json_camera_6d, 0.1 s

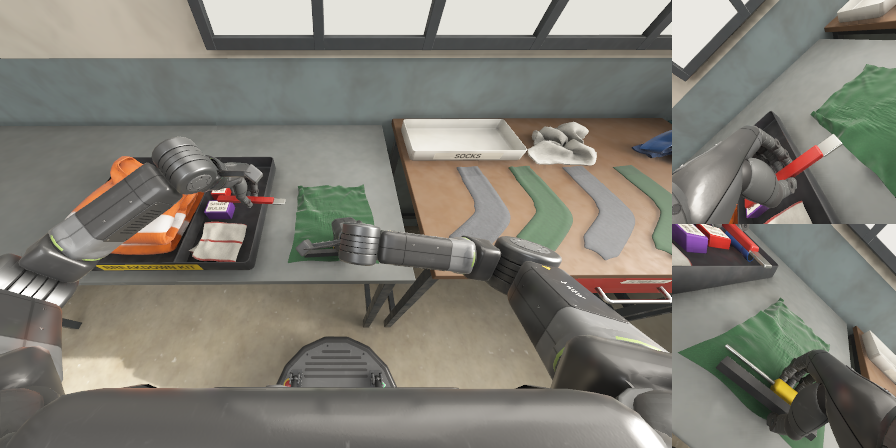R 12 64 622, 0 58 82, -14 -81 57, 42, tips 15 16 125, 21 73 126, 4 72 125, -13 71 122, -28 76 109. L -225 -68 589, 0 57 82, -8 82 -57, 13, tips 15 -31 125, 22 -59 125, 4 -59 125, -12 -59 121, -28 -55 109. Base. Head 0 52. Camera 562, 0 -58 -82
{"right": {"position": [0.012, 0.064, 0.622], "rotation": [-0.990, 0.110, -0.083, -0.138, -0.810, 0.570], "gripper": 0.042, "thumb": [0.015, 0.016, 0.125], "index": [0.021, 0.073, 0.126], "middle": [0.004, 0.072, 0.125], "ring": [-0.013, 0.071, 0.122], "little": [-0.028, 0.076, 0.109]}, "left": {"position": [-0.225, -0.068, 0.589], "rotation": [0.997, 0.065, -0.045, -0.079, 0.817, -0.571], "gripper": 0.013, "thumb": [0.015, -0.031, 0.125], "index": [0.022, -0.059, 0.125], "middle": [0.004, -0.059, 0.125], "ring": [-0.012, -0.059, 0.121], "little": [-0.028, -0.055, 0.109]}, "base": [0.000, 0.000, 0.000], "head": [0.002, 0.908]}

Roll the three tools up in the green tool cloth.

{"right": {"position": [0.012, 0.064, 0.623], "rotation": [-0.990, 0.111, -0.083, -0.138, -0.810, 0.570], "gripper": 0.027, "thumb": [0.015, 0.015, 0.124], "index": [0.021, 0.072, 0.126], "middle": [0.004, 0.067, 0.125], "ring": [-0.013, 0.065, 0.122], "little": [-0.028, 0.072, 0.109]}, "left": {"position": [-0.225, -0.068, 0.589], "rotation": [0.997, 0.065, -0.045, -0.079, 0.817, -0.571], "gripper": 0.000, "thumb": [0.014, -0.052, 0.118], "index": [0.021, -0.048, 0.121], "middle": [0.005, -0.050, 0.121], "ring": [-0.012, -0.058, 0.121], "little": [-0.028, -0.055, 0.109]}, "base": [0.000, 0.000, 0.000], "head": [0.001, 0.908]}
